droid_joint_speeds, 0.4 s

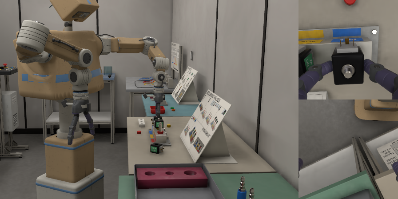R joints 110 47 -124 129 -67 -1 78, 298 -303 1017, 1 0 -100, 0 100 0, 126, tips 0 -74 146, 0 74 147. L joints 93 59 -118 109 -66 -6 77, 314 391 943, -3 0 -100, -48 88 1, 37, tips 0 27 146, 0 -27 146. Torso joints 629. Base. Camera 1120 -1435 1426, -42 89 -19, 90 43 1

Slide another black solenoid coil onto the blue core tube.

[0.00, 0.00, 0.00, 0.00, 0.00, 0.00, 0.00, 0.00, 0.000, 0.000, 0.000, 0.000, 0.000, 0.000, 0.14, 0.05, 0.06, 0.11, -0.16, 0.07, 0.07, 0.48, 0.000, 0.047, 0.001, 0.000, -0.044, 0.001, 0.000, 0.000, 0.000, 0.000]
